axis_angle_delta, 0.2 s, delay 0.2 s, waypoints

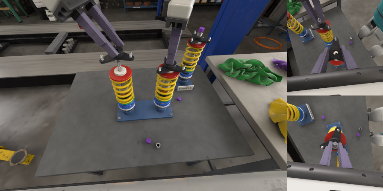R 481 -119 1052, 0 0 -100, -91 41 0, 18. L 475 58 1099, -16 -55 -82, -96 29 0, 40. Base. Head -3 52. Camera 145 -5 1285, 61 -4 -79, -6 -100 0

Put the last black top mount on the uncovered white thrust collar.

right position: 0.0 -0.1 0.1; rotation: 0.25 -0.13 0.96 0.3; gripper: 3.0
left position: 0.0 0.0 -0.7; rotation: 0.00 -0.01 -1.00 3.5; gripper: 3.0
base: 0.0 0.0 0.0
head: -0.3 -0.2
